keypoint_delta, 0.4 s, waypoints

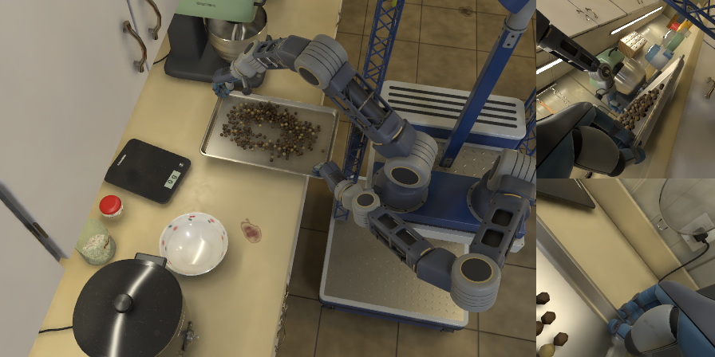R -158 1290 1100, -6 100 1, -97 -6 23, 0, tips 17 36 101, 16 51 105, 4 44 105, -11 42 102. L 147 1291 801, -31 82 48, 44 57 -69, 0, tips 13 -30 104, 18 -41 105, 3 -40 103, -10 -47 102. Camera 1341, -1 86 52, 100 1 0

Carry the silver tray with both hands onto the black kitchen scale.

R501495499498500501498500501t500521488i501478490m500490494r500500500 L499495500501501500501501500t504465480i497521489m501505497r500505498
